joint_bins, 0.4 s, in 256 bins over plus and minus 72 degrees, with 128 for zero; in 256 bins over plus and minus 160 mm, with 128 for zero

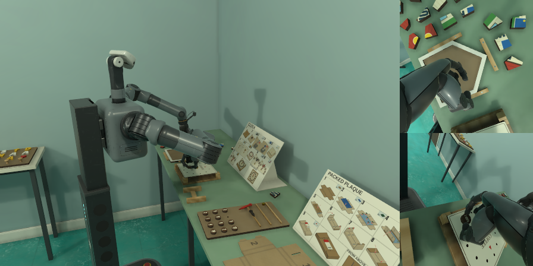R joints 55 45 -70 110 94 -57 -48, 422 29 89, -1 2 -100, -40 92 3, 10, tips 17 28 108, 26 64 109, 6 45 63, -14 43 56. L joints 71 77 -93 90 102 -53 111, 601 355 107, 8 -70 -71, -8 -71 70, 14, tips 17 -25 107, 26 -68 109, 6 -44 74, -13 -40 67. Torso joints 706. Base. Camera -291 -1381 830, 46 83 -32, 87 -49 -2

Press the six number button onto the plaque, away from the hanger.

133 104 123 108 122 131 132 0 128 128 128 128 128 128 128 128 128 128 128 128 128 128 128 128 128 128 128 37 128 128 128 128 128 128 128 128 128 128 128 128 127 128 128 128
